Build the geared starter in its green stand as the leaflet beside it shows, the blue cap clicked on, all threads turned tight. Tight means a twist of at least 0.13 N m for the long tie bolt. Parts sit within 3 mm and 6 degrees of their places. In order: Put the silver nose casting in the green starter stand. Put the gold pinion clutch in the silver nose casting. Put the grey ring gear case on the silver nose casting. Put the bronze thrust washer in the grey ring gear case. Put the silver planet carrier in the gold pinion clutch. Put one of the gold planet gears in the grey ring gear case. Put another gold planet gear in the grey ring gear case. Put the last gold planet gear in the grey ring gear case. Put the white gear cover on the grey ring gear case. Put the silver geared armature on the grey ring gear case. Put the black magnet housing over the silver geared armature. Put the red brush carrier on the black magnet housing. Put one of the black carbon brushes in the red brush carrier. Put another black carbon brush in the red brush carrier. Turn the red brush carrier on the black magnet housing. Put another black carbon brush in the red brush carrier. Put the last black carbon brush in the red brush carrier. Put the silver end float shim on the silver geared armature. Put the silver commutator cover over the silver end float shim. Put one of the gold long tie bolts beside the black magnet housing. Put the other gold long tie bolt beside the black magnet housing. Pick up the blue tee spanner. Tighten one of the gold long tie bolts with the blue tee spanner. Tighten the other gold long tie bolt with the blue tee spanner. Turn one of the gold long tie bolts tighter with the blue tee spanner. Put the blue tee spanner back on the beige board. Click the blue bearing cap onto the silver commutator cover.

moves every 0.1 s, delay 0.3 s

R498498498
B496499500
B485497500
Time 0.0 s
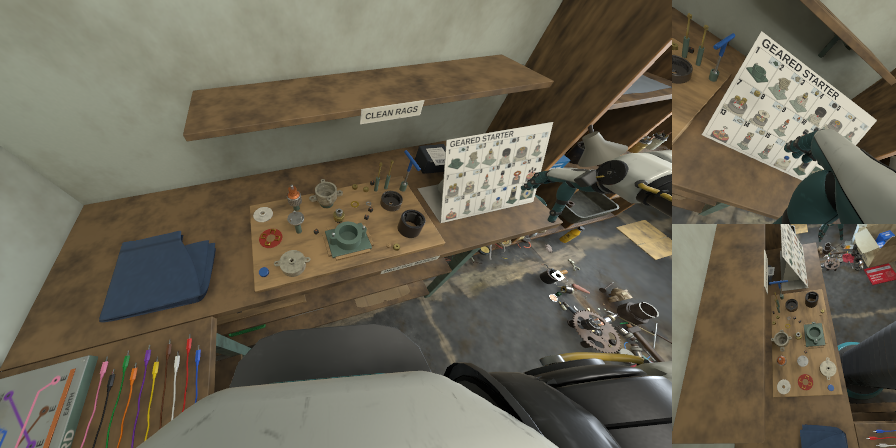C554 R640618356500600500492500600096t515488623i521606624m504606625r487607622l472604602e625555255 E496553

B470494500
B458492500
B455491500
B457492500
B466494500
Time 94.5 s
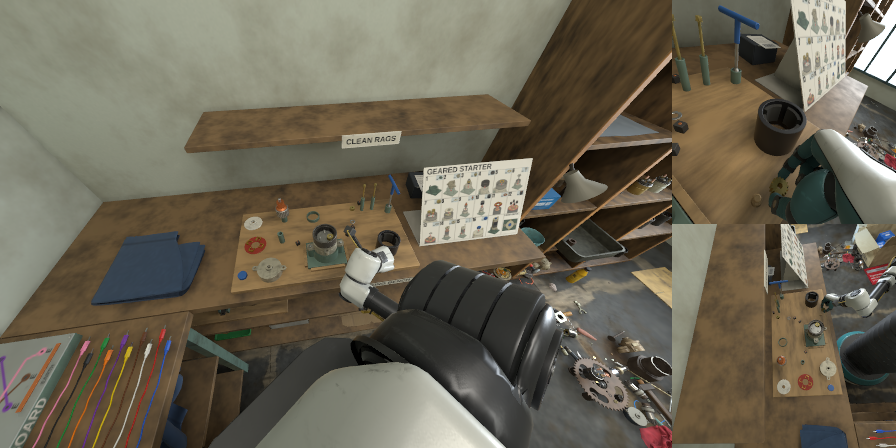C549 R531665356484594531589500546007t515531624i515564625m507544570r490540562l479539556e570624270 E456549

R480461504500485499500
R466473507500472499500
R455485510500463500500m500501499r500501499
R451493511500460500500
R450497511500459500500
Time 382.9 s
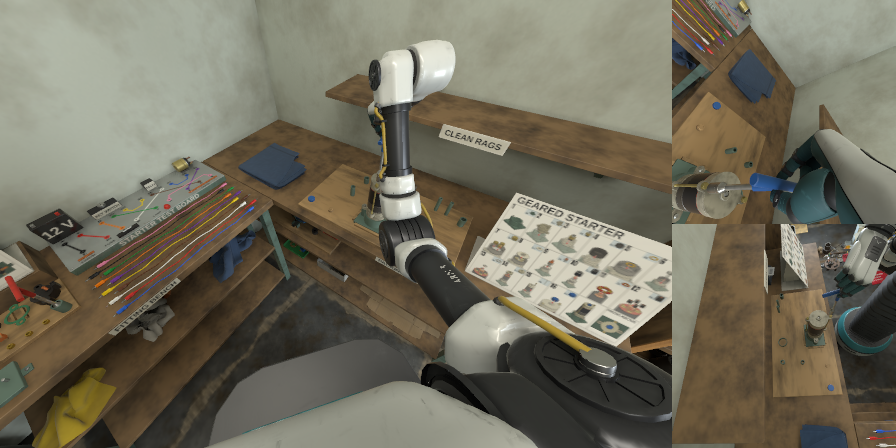C550 R533579394529592525434500575000t515537624i516558625m507545563r490543556l478542551e535595319 E485550

hold
R500498497501499500500
R499498497501497500500
R499499496501494500500
R499499496501492501500
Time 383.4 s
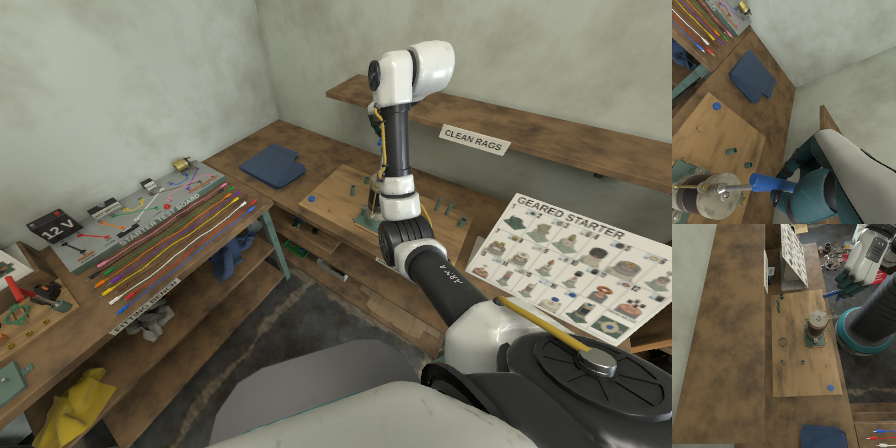C550 R533579394529592525434500575000t515537624i516558625m507545563r490543556l478542551e535595319 E485550

R500500495501491501500
R500500495501490501500
R500500495502489501500
R500500495502489501500
R500500495501490501500
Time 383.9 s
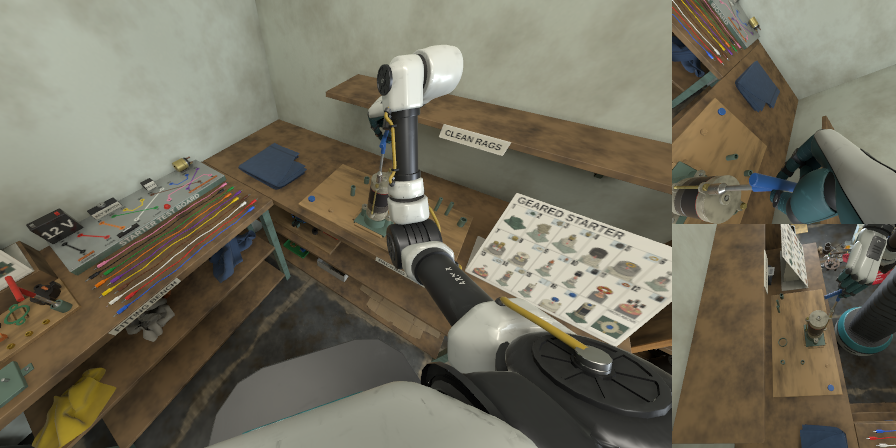C550 R533580393524592531424498565000t515537624i516558625m507545563r490543556l478542551e541597318 E485550

R499500496501491501500
R499499497501493501500
R499499497501495501500
R499498497
hold
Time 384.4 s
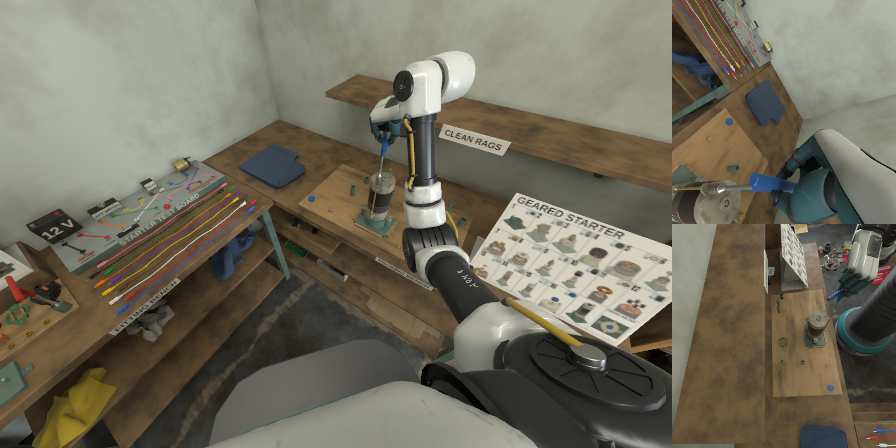C550 R533581392517592536415496552000t515537624i516558625m507545563r490543556l478542551e549599317 E485550

hold
hold
hold
hold
hold
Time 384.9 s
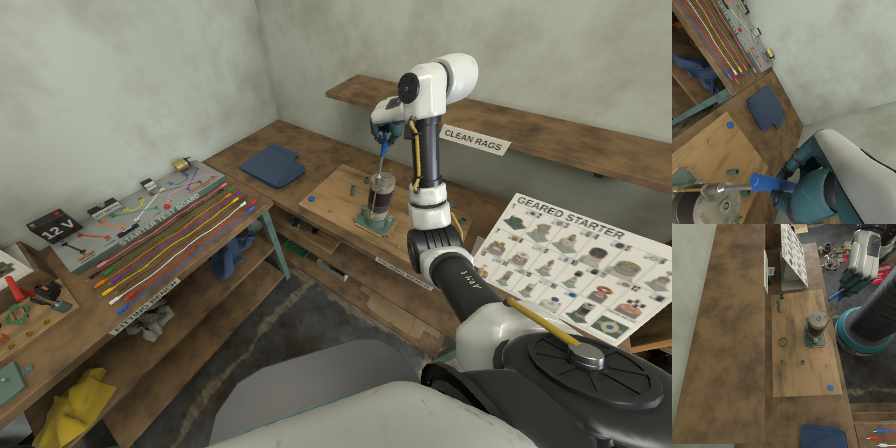C550 R532581391516592537413495550000t515537624i516558625m507545563r490543556l478542551e550599316 E485550

hold
Rt501508498i501490497m500500499
R500497498
hold
hold
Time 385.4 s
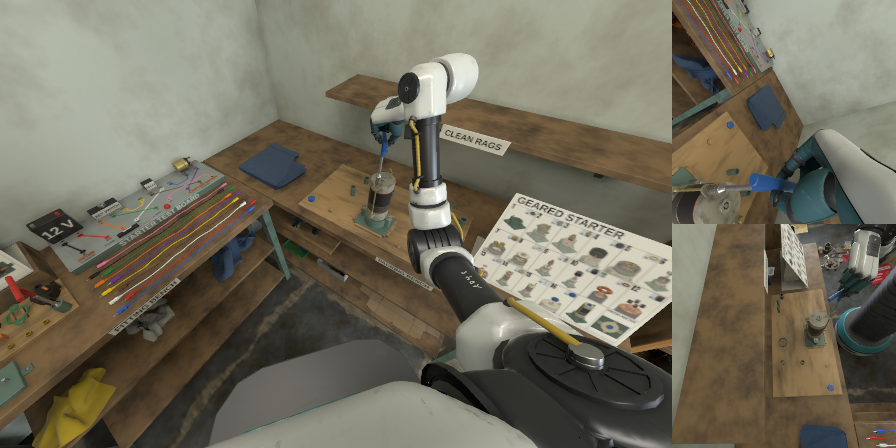C550 R533581391516592537414495550000t515536624i516558625m507545563r490543556l478542551e550599316 E485550

hold
hold
R499498498
R499499498
hold
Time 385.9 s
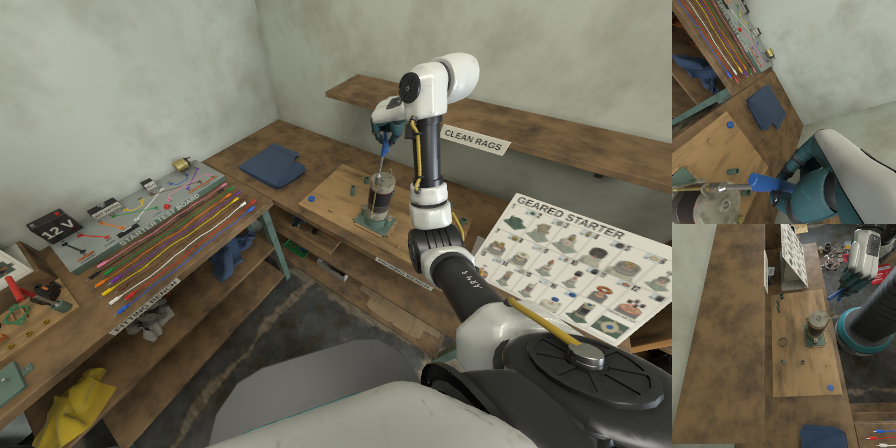C550 R533581391516592537414495550000t515536625i516557625m507545562r490543556l478542551e551599316 E485550

hold
R498498498
R498499498
R498500498500501500500
R499499499500506500500
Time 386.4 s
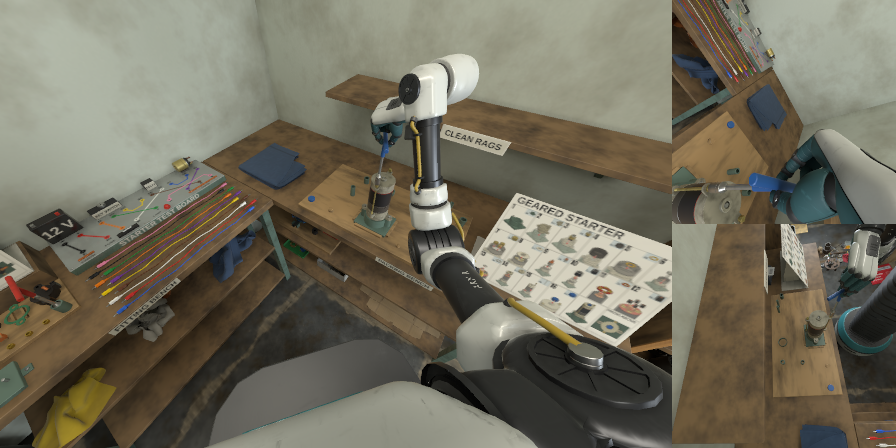C550 R533581391516592537414495550000t515536625i516557625m507545562r490543556l478542551e551599316 E485550

R498498499500512500500
R497497499501516500500
R497497499501517499500
R497498499500517499500
R498498499500517500500
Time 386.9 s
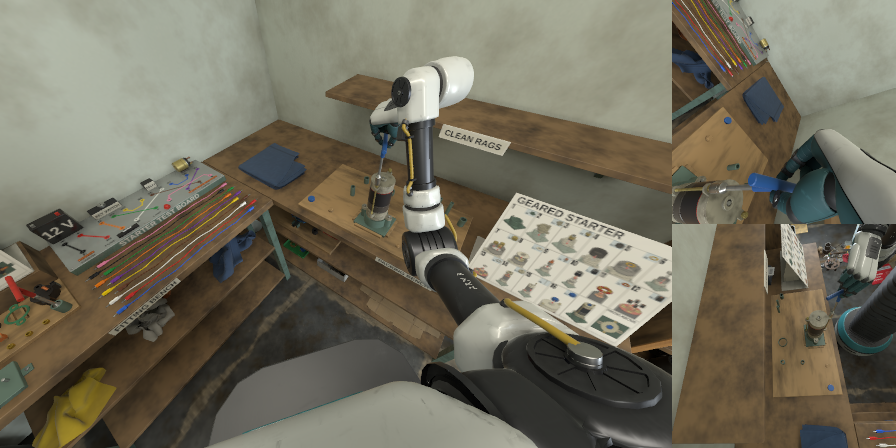C550 R532582391519592535419495559000t515536625i516557625m507545562r490543556l478542551e548600316 E485550

R498498499500517500500
R498497499500516500500
R498497499500516499500
R498498500501516499500
R498498500501517499500
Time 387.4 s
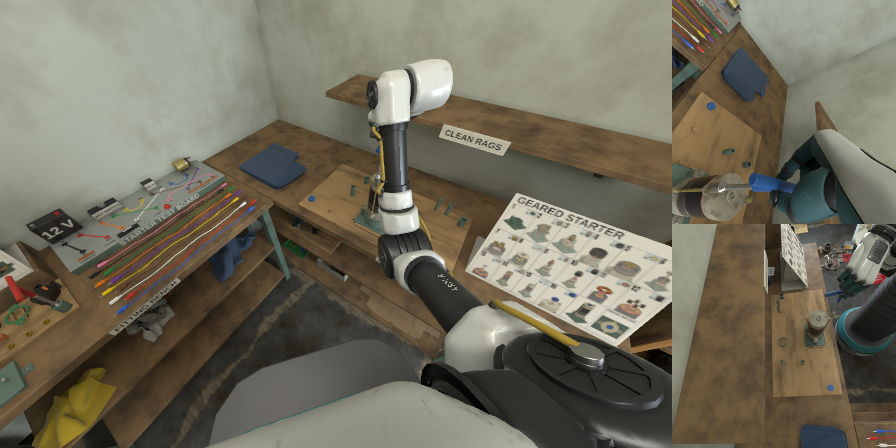C550 R532582391529592528440495580000t515536625i516557625m507545562r490543556l478542551e535601315 E485550

R498498499500516500500
R498498499500510500500
hold
hold
hold
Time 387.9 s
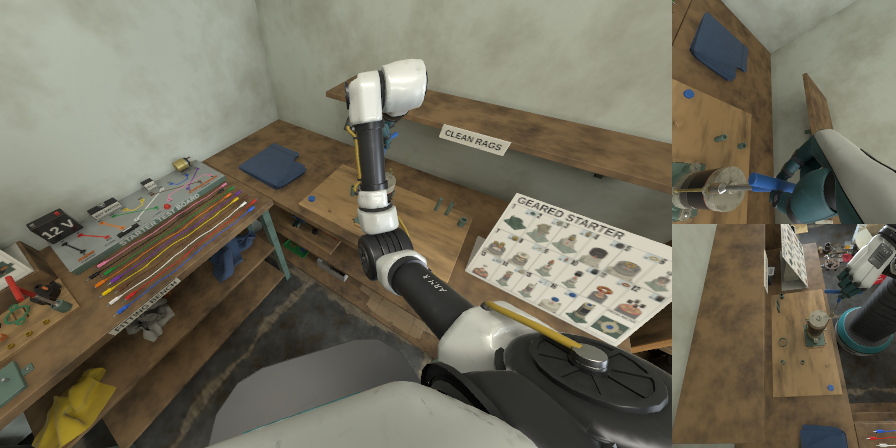C550 R532582391535592519464495593000t515536625i516557625m507545562r490543556l478542551e525600314 E485550

R497498500
R495498501t499509497
R495497501
hold
R499496498
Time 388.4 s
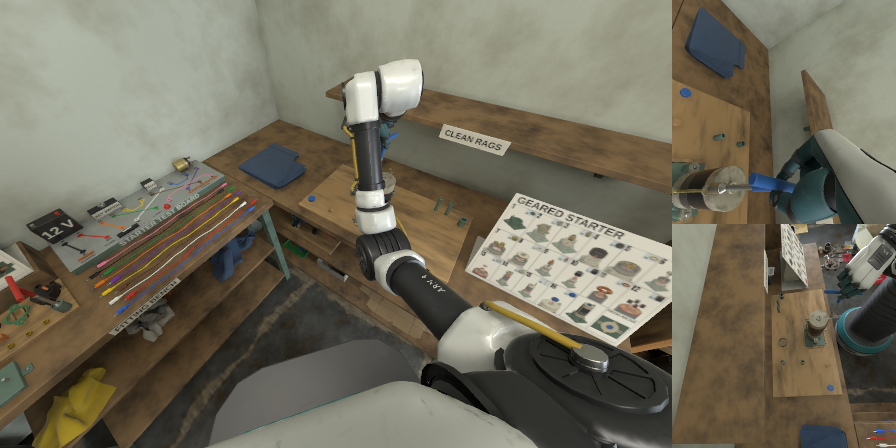C550 R532582392536592519465494594000t515536625i516557625m507545562r490543556l478542551e524600314 E485550

R499496498
R499495498
hold
R499496498
hold
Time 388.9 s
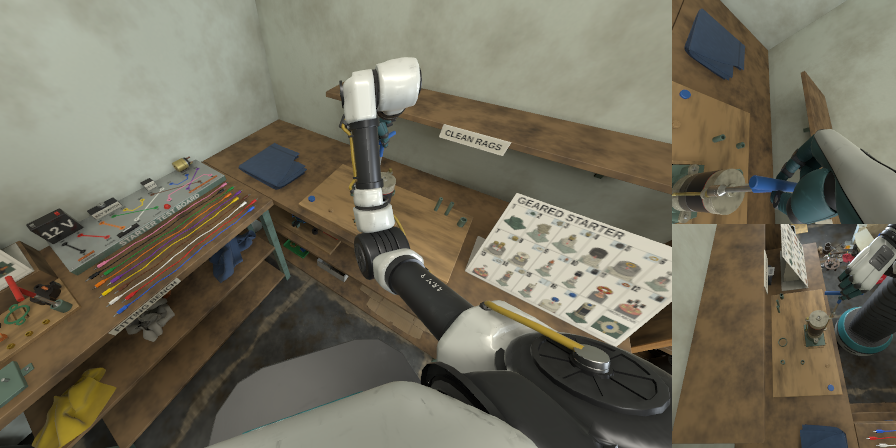C550 R531581392536592519465494594000t514536624i516557626m507545562r490543556l478542551e523599314 E485550

hold
hold
hold
Rt501509498
R499498499
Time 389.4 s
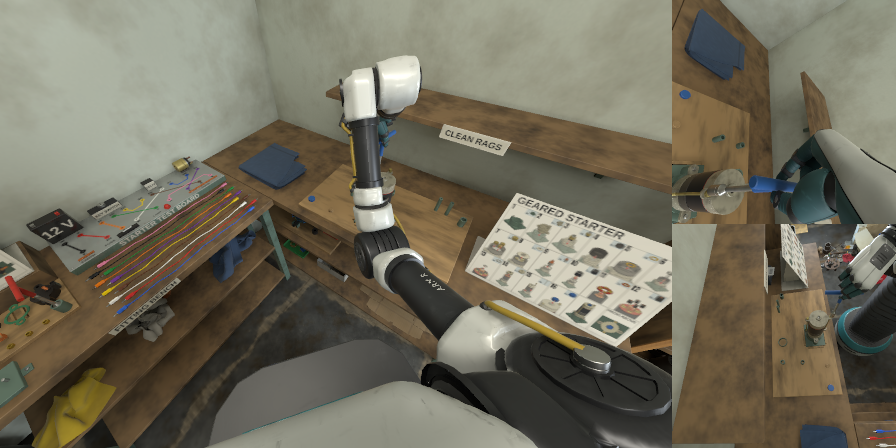C550 R531581392536592519465495594000t514536624i516557626m507545562r490543556l478542551e523599314 E485550

hold
hold
hold
hold
hold
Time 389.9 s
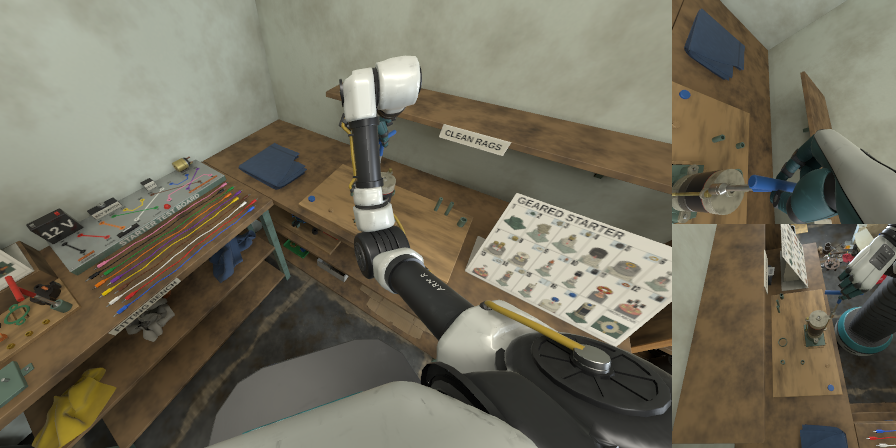C550 R531581393536592519465495594000t515536625i516557626m507545562r490543556l478542551e523599314 E485550

hold
hold
R500497497
hold
R501497496
hold
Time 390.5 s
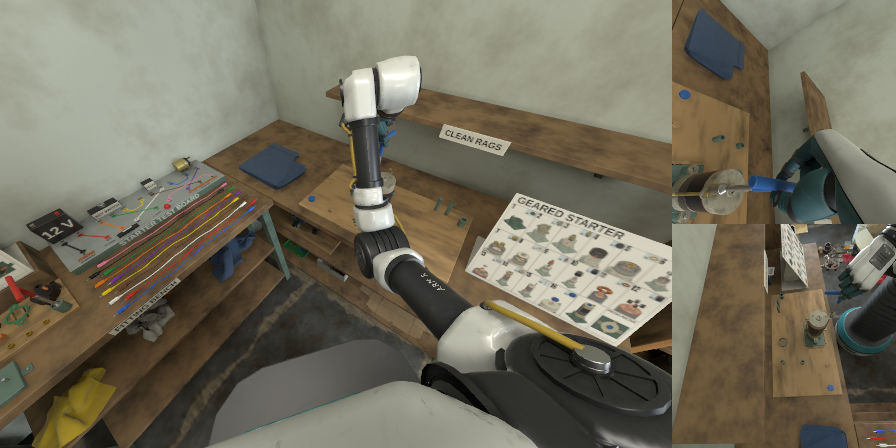C550 R531581393536592519465495594000t515536625i516557626m507545562r490543556l478542551e523599314 E485550

R501497496
hold
R500497497
hold
hold
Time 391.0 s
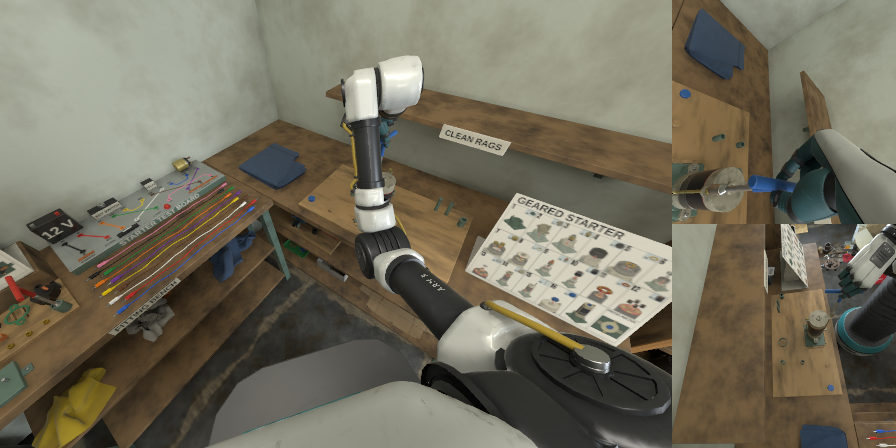C550 R532581392536592519465494594000t515536625i516557626m507545562r490543556l478542551e523599314 E485550

hold
hold
hold
hold
hold
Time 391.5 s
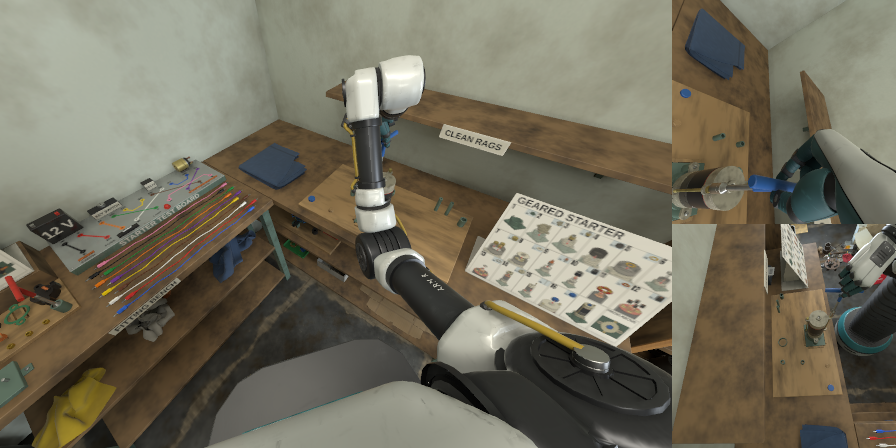C550 R532581391536592519465495594000t515536625i516557626m507545562r490543556l478542551e524599314 E485550

hold
R499498498
R499499498
hold
R499499498
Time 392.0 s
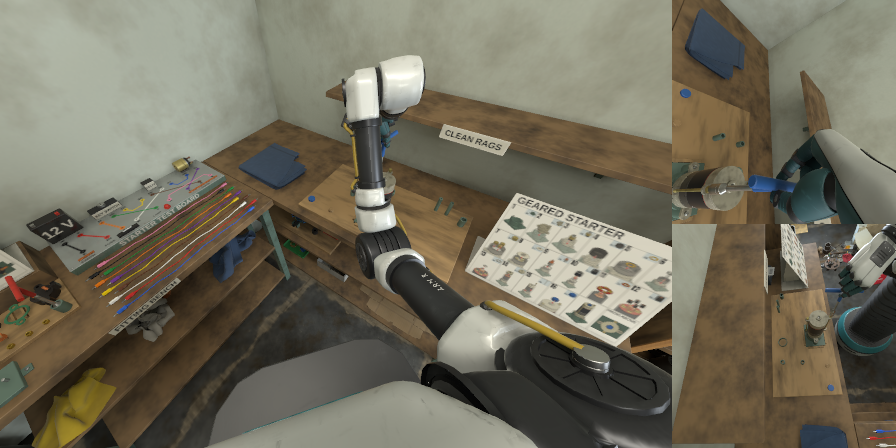C550 R532581391536592519465495594000t515536625i516557626m507545562r490543556l478542551e524599314 E485550

R499499498
hold
R499499499
R499499498500494500500
R499499497500488500500t502509497i502491497
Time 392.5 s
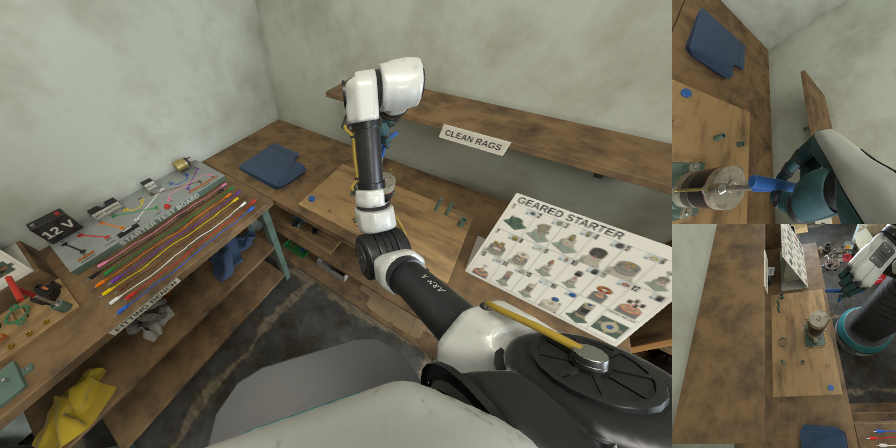C550 R532581391536592519465495594000t515536625i516557626m507545562r490543556l478542551e524600314 E485550

R500497497500485500500
R501497497500485500500
R501498497500485500500
R500498498500484500500
R499498498500484500500
